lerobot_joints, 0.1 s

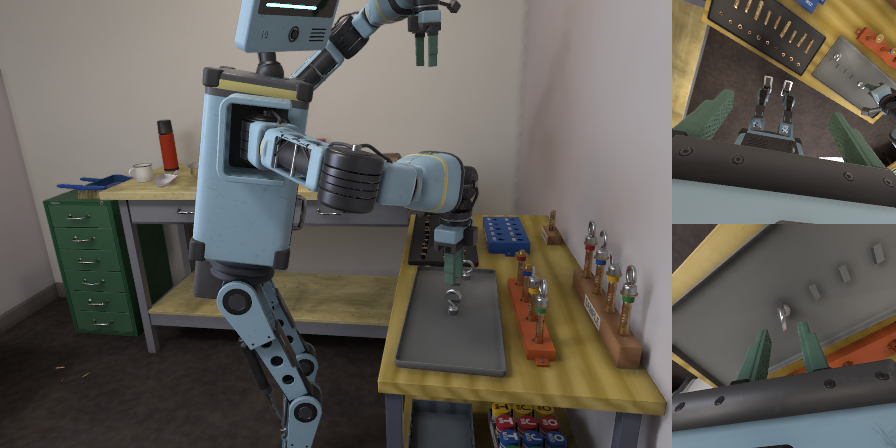R joints 92 69 -95 111 81 -78 -97, 404 -369 97, 0 0 -100, 64 77 0, 32. L joints 143 4 -93 55 124 -112 57, 453 26 536, 1 0 -100, 0 -100 0, 110. Torso joints 497. Base. Camera 71 -1334 558, 8 95 -31, 99 -10 -6
{"right_j1.pos": 92.4, "right_j2.pos": 69.1, "right_j3.pos": -94.5, "right_j4.pos": 111.4, "right_j5.pos": 81.2, "right_j6.pos": -78.5, "right_j7.pos": -97.1, "right_grip.pos": 29, "left_j1.pos": 142.9, "left_j2.pos": 4.0, "left_j3.pos": -93.4, "left_j4.pos": 55.1, "left_j5.pos": 124.3, "left_j6.pos": -111.5, "left_j7.pos": 56.5, "left_grip.pos": 100, "t1.pos": 497.3, "forward.pos": 0.0, "left.pos": 0.0, "turn_left.pos": 0.0}

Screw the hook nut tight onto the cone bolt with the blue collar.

{"right_j1.pos": 90.1, "right_j2.pos": 68.1, "right_j3.pos": -96.2, "right_j4.pos": 109.9, "right_j5.pos": 79.3, "right_j6.pos": -75.3, "right_j7.pos": -96.8, "right_grip.pos": 29, "left_j1.pos": 142.8, "left_j2.pos": 4.0, "left_j3.pos": -93.5, "left_j4.pos": 55.0, "left_j5.pos": 124.2, "left_j6.pos": -111.5, "left_j7.pos": 56.5, "left_grip.pos": 100, "t1.pos": 497.6, "forward.pos": -0.1, "left.pos": 0.1, "turn_left.pos": 0.0}
